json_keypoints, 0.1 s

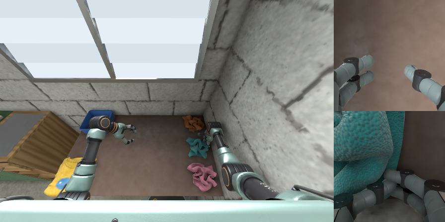R 520 -312 16, 6 -5 -100, 100 0 6, 0, tips 0 0 138, 12 1 141, -12 5 142. L 466 220 204, 17 -42 -89, -98 -4 -17, 40, tips 0 29 146, 12 -28 147, -12 -28 147. Base. Head 0 50. Camera 130 1 858, 64 0 -77, 0 -100 0
{"right": {"points": [512.5, -305.2, 135.3, 509.8, -311.5, 15.1, 529.8, -311.6, 16.3], "thumb": [0.0, -0.1, 137.9], "index": [11.5, 1.3, 141.3], "middle": [-11.5, 5.2, 142.3]}, "left": {"points": [445.1, 270.1, 311.4, 436.6, 218.6, 199.3, 495.3, 220.9, 209.6], "thumb": [0.0, 28.7, 145.7], "index": [11.5, -28.0, 146.8], "middle": [-11.5, -28.1, 146.9]}, "base": [0.0, 0.0, 0.000], "head": [0.001, 0.874]}

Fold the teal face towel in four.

{"right": {"points": [511.0, -305.9, 132.7, 507.9, -312.2, 12.4, 527.8, -312.2, 13.6], "thumb": [0.0, 7.9, 134.9], "index": [11.5, -5.7, 139.3], "middle": [-11.5, -4.9, 139.3]}, "left": {"points": [445.7, 269.8, 311.1, 437.0, 218.3, 199.0, 495.7, 220.7, 209.2], "thumb": [0.0, 28.8, 145.7], "index": [11.5, -28.1, 146.7], "middle": [-11.5, -28.2, 146.8]}, "base": [-0.1, 0.0, 0.000], "head": [0.001, 0.872]}
